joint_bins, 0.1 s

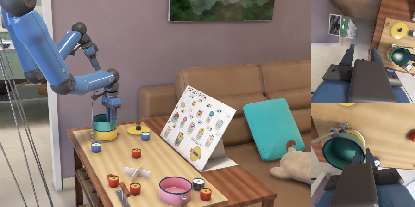R joints -37 24 66 0 -90 19, 479 84 919, 0 1 -100, 31 -95 -1, 18. L joints 22 7 126 0 -108 -23, 484 382 1130, 41 16 -90, 2 -99 -17, 51. Torso joints 830. Base. Camera 3 -1484 1539, 39 87 -31, 91 -40 3

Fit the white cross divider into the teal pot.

129 127 134 128 123 127 49 128 128 128 128 128 128 138 128 128 128 128
